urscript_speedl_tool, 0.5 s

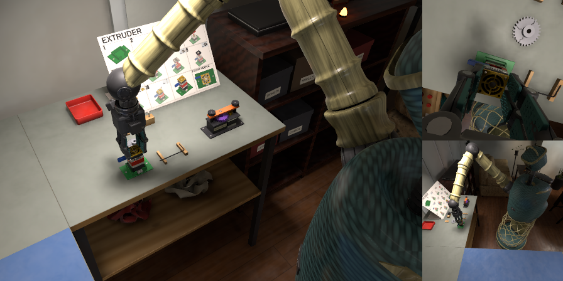R -215 798 814, -1 100 1, 83 0 56, 39. Base. Camera 895, 2 68 73, 100 -2 0

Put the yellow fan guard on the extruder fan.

speedl(in_tool([0.000, -0.001, -0.006, 0.01, 0.00, 0.00]), a=5)
rq_move(135)
set_base([0.000, 0.000, 0.000])
